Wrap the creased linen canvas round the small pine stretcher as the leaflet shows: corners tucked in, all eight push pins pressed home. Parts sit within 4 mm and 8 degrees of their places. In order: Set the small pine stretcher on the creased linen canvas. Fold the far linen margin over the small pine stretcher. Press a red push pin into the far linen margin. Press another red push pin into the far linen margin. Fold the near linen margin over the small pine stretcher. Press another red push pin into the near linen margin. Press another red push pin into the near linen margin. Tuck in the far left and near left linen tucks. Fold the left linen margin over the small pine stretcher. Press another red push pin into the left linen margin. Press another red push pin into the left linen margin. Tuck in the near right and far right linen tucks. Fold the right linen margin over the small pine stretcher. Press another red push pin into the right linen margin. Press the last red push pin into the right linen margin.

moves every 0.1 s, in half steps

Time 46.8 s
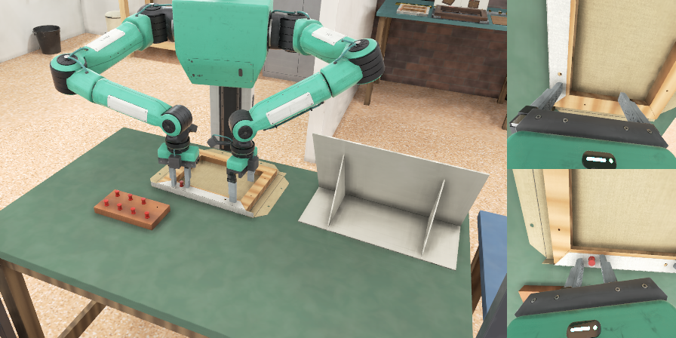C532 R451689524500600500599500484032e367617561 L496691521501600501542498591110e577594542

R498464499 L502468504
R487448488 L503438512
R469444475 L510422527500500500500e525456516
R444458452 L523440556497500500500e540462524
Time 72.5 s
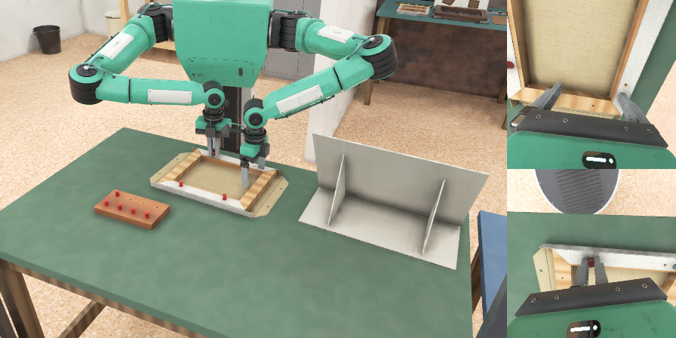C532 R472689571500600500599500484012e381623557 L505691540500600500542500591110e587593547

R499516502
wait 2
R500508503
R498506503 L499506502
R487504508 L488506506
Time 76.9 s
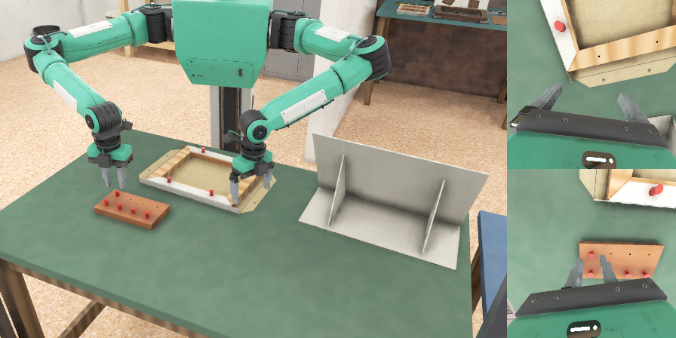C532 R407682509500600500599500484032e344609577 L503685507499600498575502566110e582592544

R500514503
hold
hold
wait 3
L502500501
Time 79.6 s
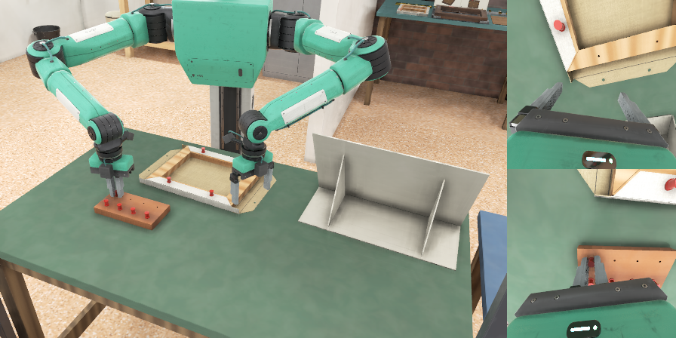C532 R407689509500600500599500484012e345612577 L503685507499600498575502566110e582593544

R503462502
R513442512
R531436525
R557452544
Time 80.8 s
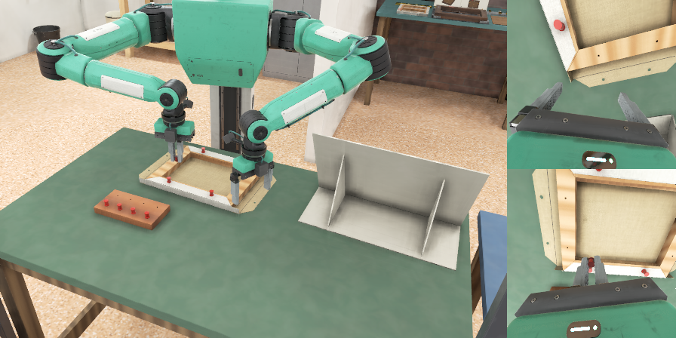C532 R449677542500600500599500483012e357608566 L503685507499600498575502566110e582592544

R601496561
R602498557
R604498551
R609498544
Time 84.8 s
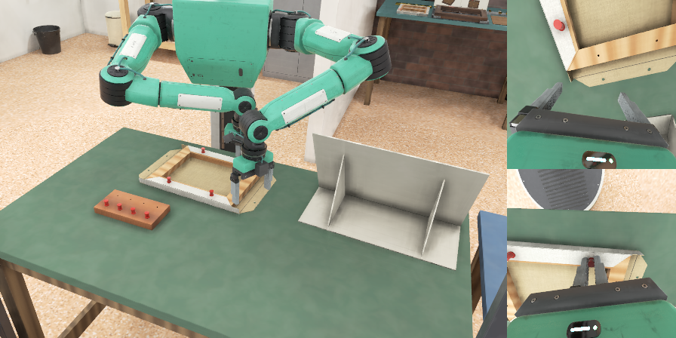C532 R496690560500600500599500484012e404621551 L503685507499600498575502566110e582593544

hold
R499506502
R499500502500500500520
R499498502
hold
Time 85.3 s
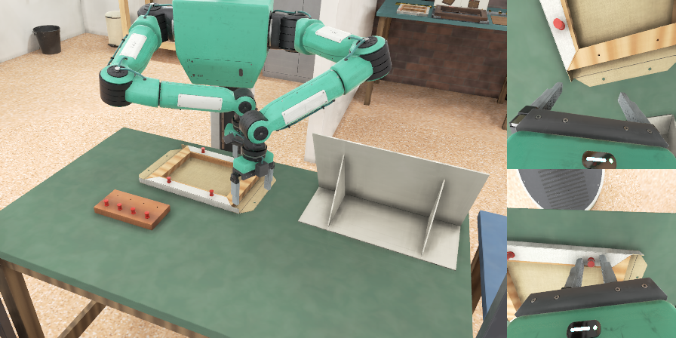C532 R496690560500600500599500484032e404621551 L503685507499600499575502566110e582593544

hold
R498496503
R498486503
R499470502
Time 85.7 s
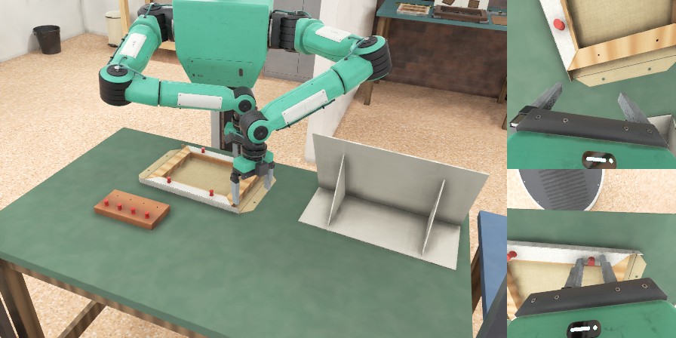C532 R496688560500600500599500484032e404620551 L503685507499600498575502566110e582592544

R506448502
R515436503500500500540
R531448508500502507540
R545474510502506514540
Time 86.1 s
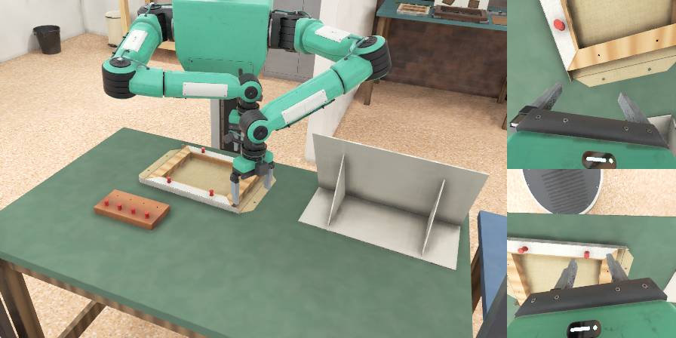C532 R500678561497600500598503483068e408614549 L503685507499600498575502566110e582592544

R540500509502504514540
R525516506501504508534
R506522505
R500518503
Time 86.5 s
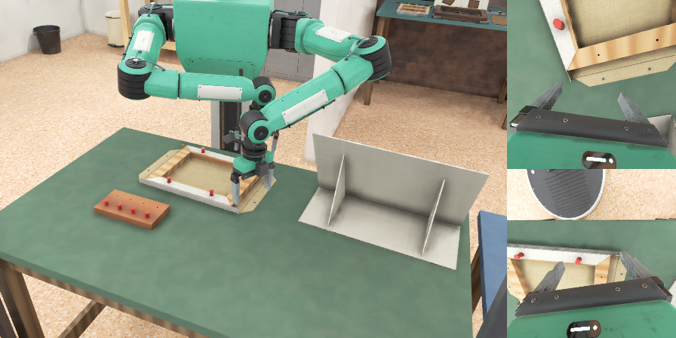C532 R505680562491600501598509480109e418615550 L504685507499600499575502566110e582592544

R499510502
hold
hold
R498498503
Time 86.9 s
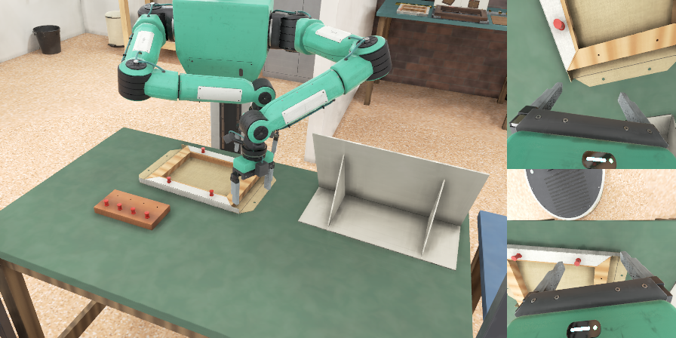C532 R506682562491600501598509480109e418616550 L503685507499600498575502566110e582592544

hold
hold
hold
hold
hold
hold
L498498503
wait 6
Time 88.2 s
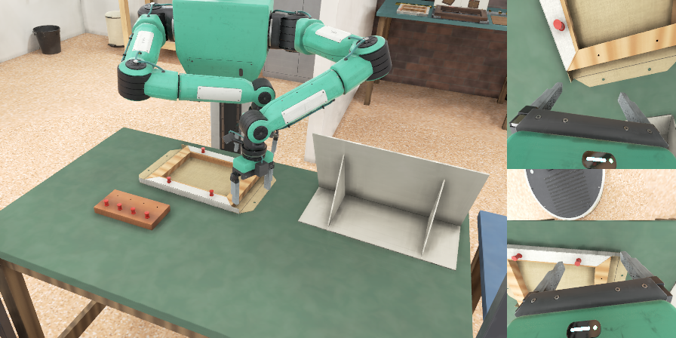C532 R505682562491600501598509480109e418616550 L503685507499600498575502566110e582592544

R498520503 L497522500
R496540502 L498546499
R496542502 L501550498
R497530500500504500500 L502536501
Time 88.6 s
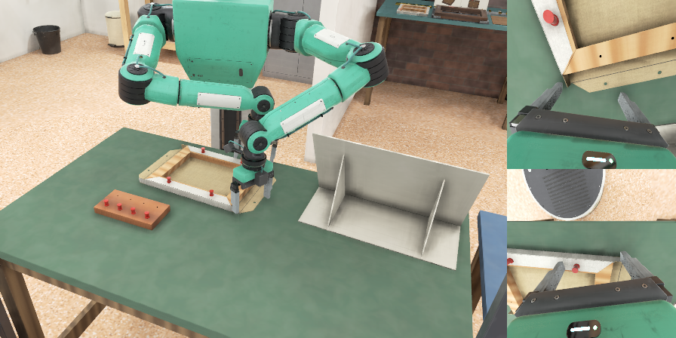C532 R505689562491600501598509480109e418619550 L503694506499600499575502566110e580597543

R492514497499518502500 L504518515e498508499
R487504491500530500500 L510506527e511496505
R483498490500534500500 L508498530500504500500
R482500494498530499500 L503500527500510500500
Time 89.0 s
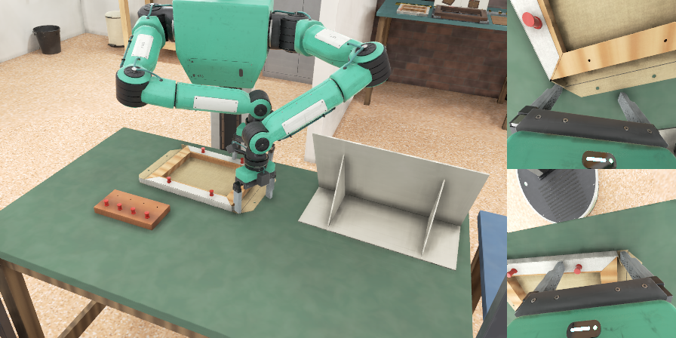C532 R503690560491600503592509461110e416621550 L505695511499600499576502564110e582597544

R487506498498520496500 L499504519499514502500
R493512500498510493500 L497508510500512500500
R496508502 L498506506
hold
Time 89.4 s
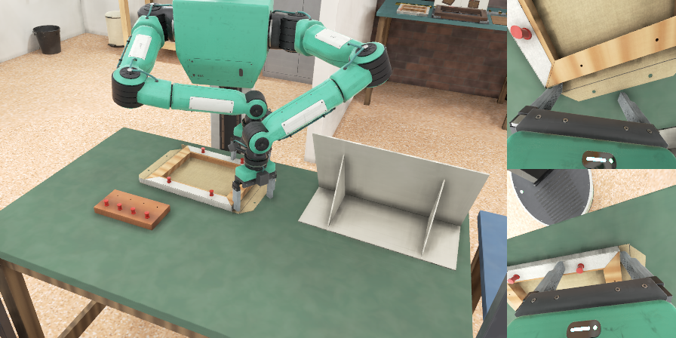C532 R502691559494600502589506454109e413622551 L505696513498600499581502559110e582597544

hold
hold
hold
hold
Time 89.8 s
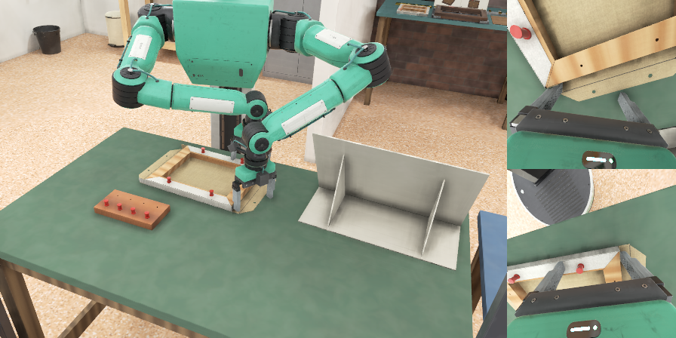C532 R502691559493600502589507454109e413622551 L505696513499600499581502559110e582597544

L495502504499492502500
L493500502499486502500
L491494506500488500500
L492486504501496498500
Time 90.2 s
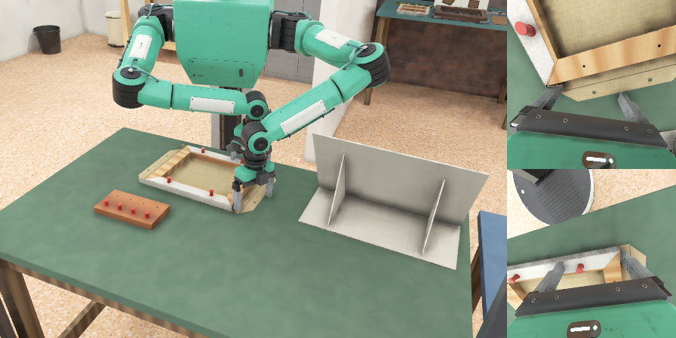C532 R502691559493600503589507454109e413622551 L505696513499600499577501564110e582597544

R498508503 L499486502500506500500
L503494500499512502500
L504506501499510502500
R498508503 L502512501498504503500
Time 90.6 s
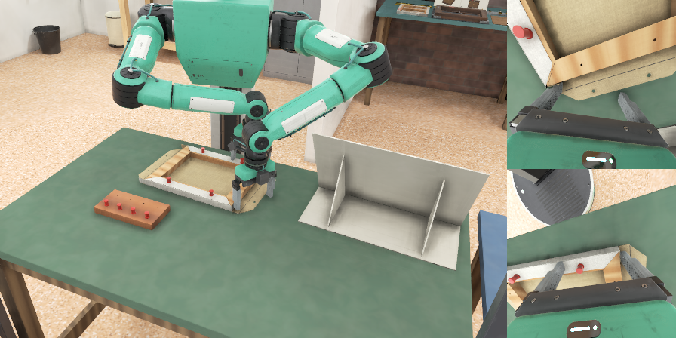C532 R501691559493600503589507454109e413622551 L505696513498600499581502559110e583597544

L496510502499494502500
L493502502500488500500
L491498506500488500500
L492492504500494500500
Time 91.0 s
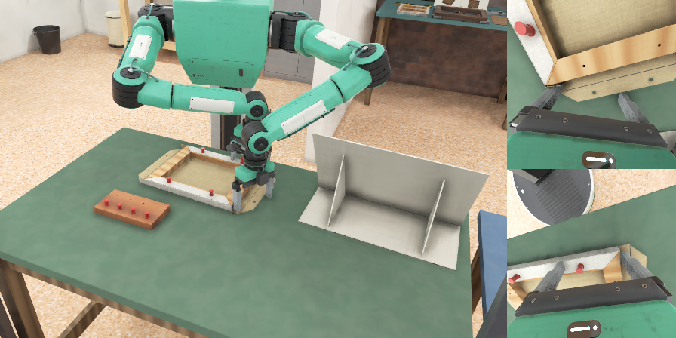C532 R501691559493600503589507454109e413622551 L505696513499600499577502564110e582598544

L494488501502496497500
L494486501505496494500
L493488502506496492500
L493486502509494491500
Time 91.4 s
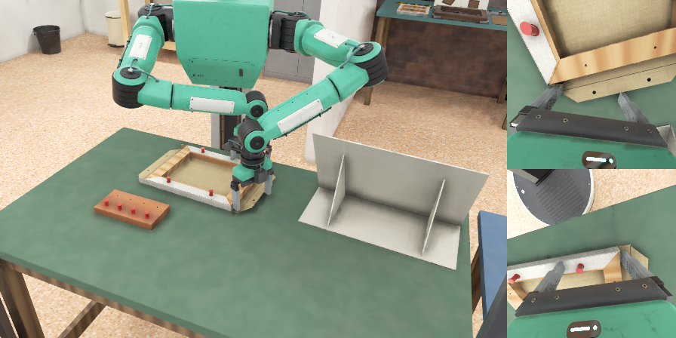C532 R501691559493600503589508454109e413622551 L504694513504600503575496565110e580597543

L493484502509492491500
L494482505508492493500
L493484510506488495500
L495484514508486493500
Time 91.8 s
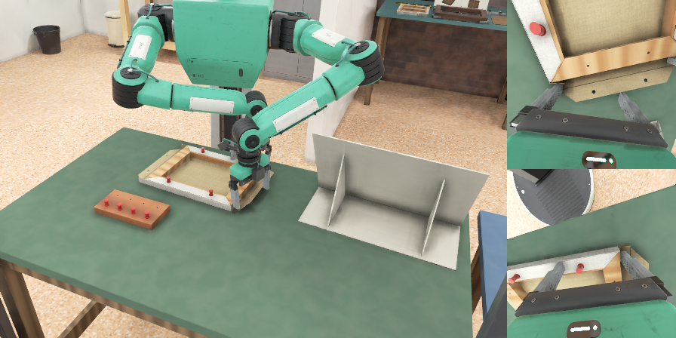C532 R501691559493600503589508454110e413622551 L503691514508599508571488570110e576595542

L494488518509484491500
L493490517508482493500
L490488510499480502500e502490501
R500508503498496496500 L487484501487482511500
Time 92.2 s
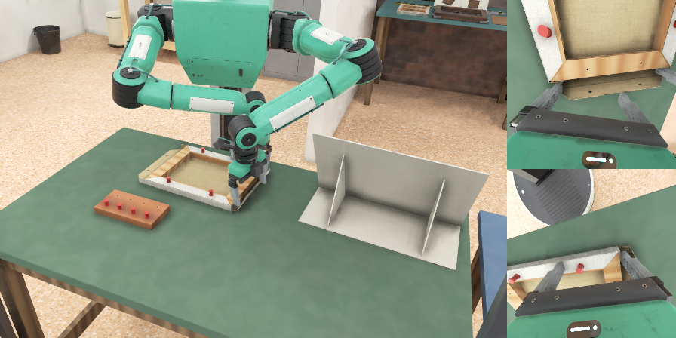C532 R501691559493600503589507455109e413622551 L502689516509599511562486577110e575594541

R501508508498484496500 L483478490479480515500
R504508515498472496500 L479478482479478515500
R504508518498464496500 L471484469483476510500
R504508518498464496500 L465492460488476506500
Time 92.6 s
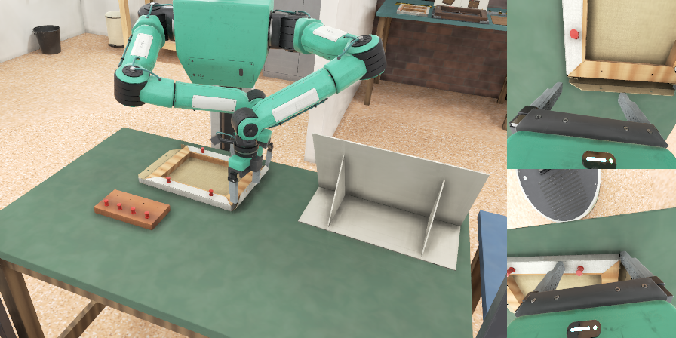C532 R502691561492600501595508469110e415621550 L499686512500600500551500586110e577591542

R502508514499476494500 L456496455494482505500
R501508508501488496500 L453500456496488502500
L456504458
R500508503 L459508465
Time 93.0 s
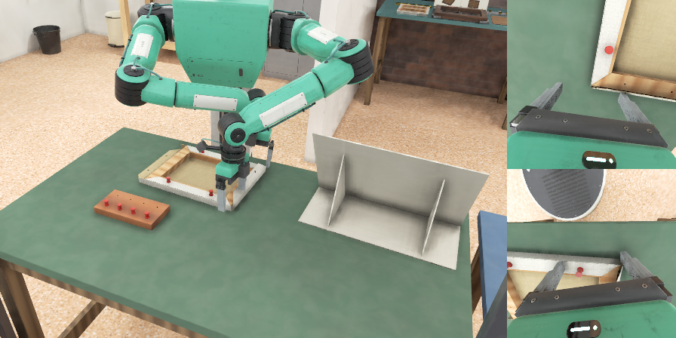C532 R502691563492600501598508480110e416620550 L489686501499600496543504590110e569593539

L470512480499498502500
L480516497
L489516505
L492516504496500502500
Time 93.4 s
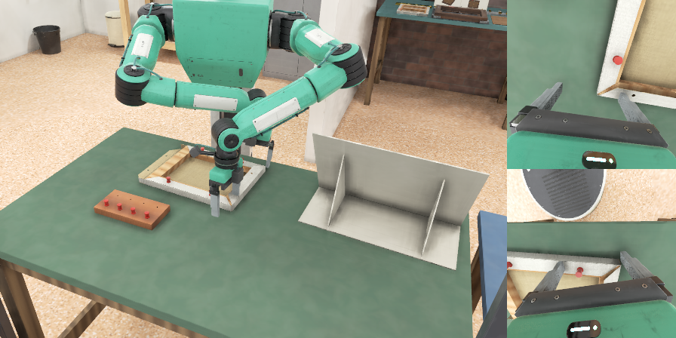C532 R502691563492600501598508480110e416620550 L485689500499600496542504590110e564596537

L495514504
L498510503
L498506503
L498506503497500500500
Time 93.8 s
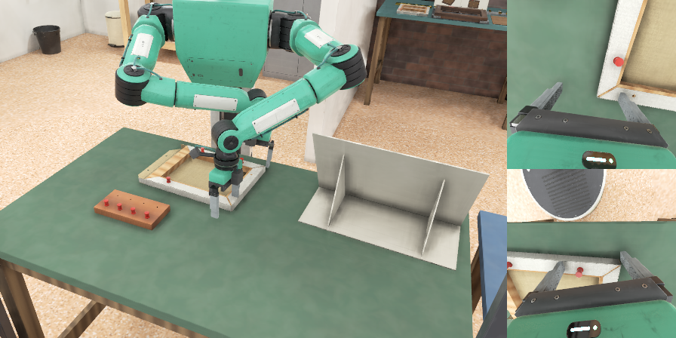C532 R502691563492600501598508480110e416620550 L485690500498600495543505590110e564597537

hold
hold
R500490503
R499470502499500494460
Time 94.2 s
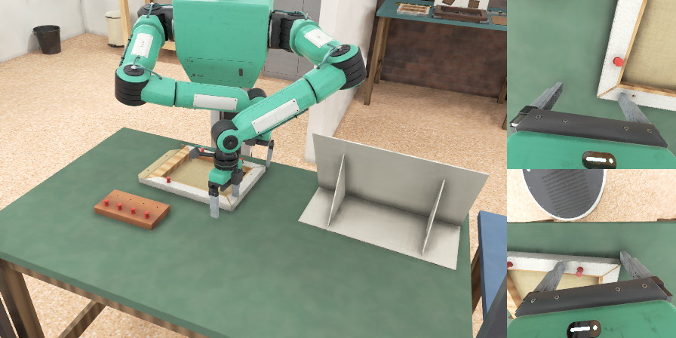C532 R502690563493600501598507480108e415620550 L485690500498600495543505590110e564597537

R492436497498500496460
R478412489500500497460
R450420476500500497460
R424436465501500498475
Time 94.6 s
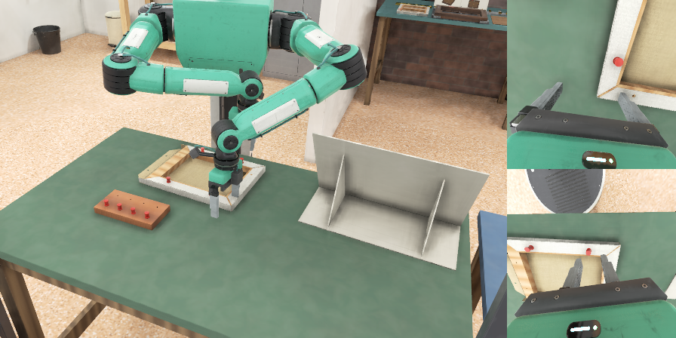C532 R496675560495600500598505480032e408612549 L485690500498600495543505590110e564597537

R410452457500498500500
R405454453
R404458452500498500500
R405458453
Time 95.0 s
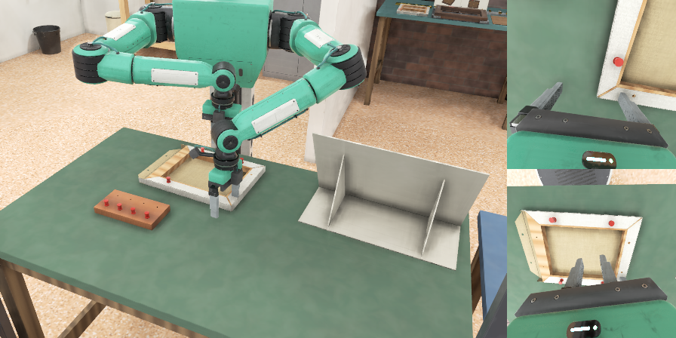C532 R477665549495600500598505481032e389605552 L485690500499600495543505590110e564597537

R404458452500500497500
R407460452
R407464447
R408468443
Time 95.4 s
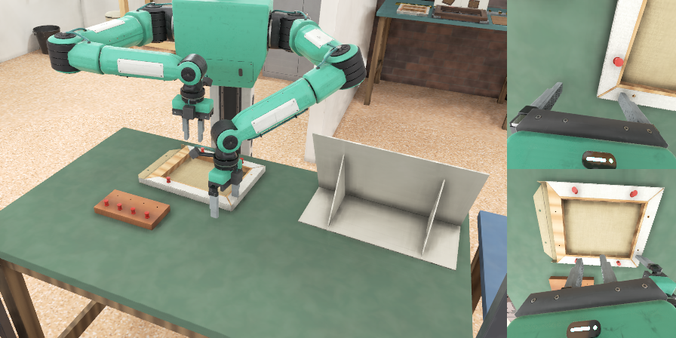C532 R460658540497600500598503481032e370600558 L485690500499600495543505590110e564597537

R410476437500498500500
R416484429
R424498420
R435510416498500499500
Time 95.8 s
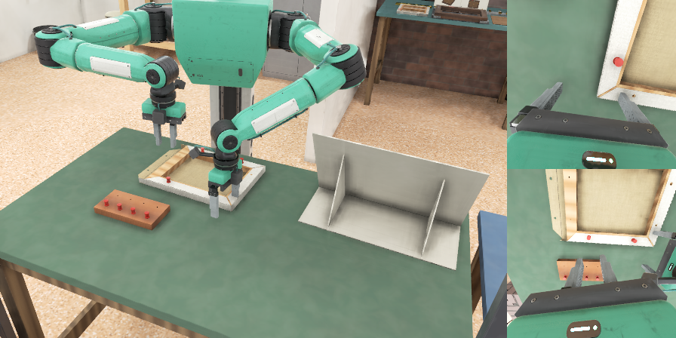C532 R441655523498600500598503482032e359599565 L485690500499600495543505590110e564597537

R452528410
R465542408498498499500
R480556409e535526479
R490562409498498499500e547528473
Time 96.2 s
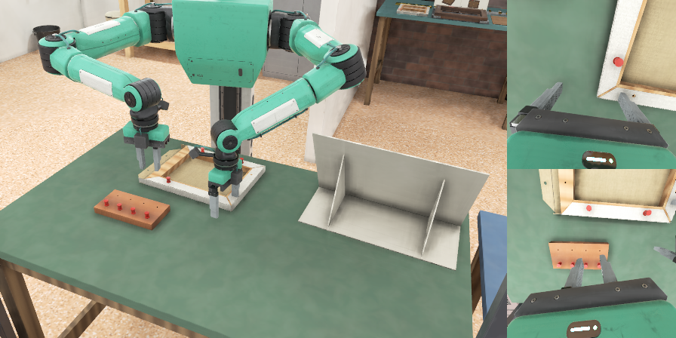C532 R434664503499600500599501483032e361603563 L485690500499600495543505590110e564597537

R496566410
R498568414498500499500
R500566436
R499562460
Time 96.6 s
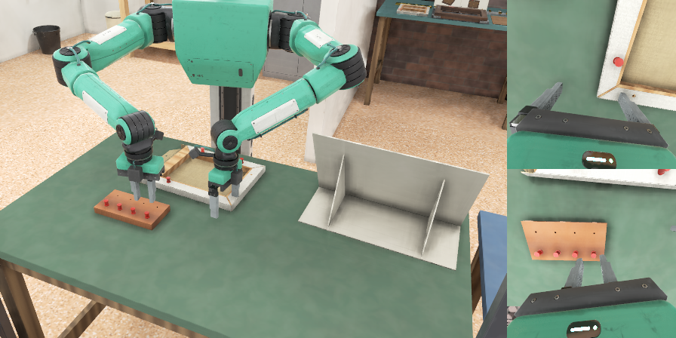C532 R433678487500600501599500483032e372610558 L485690500499600495543505590110e564597537

R500548483
R501532496
R502514501
R500504503
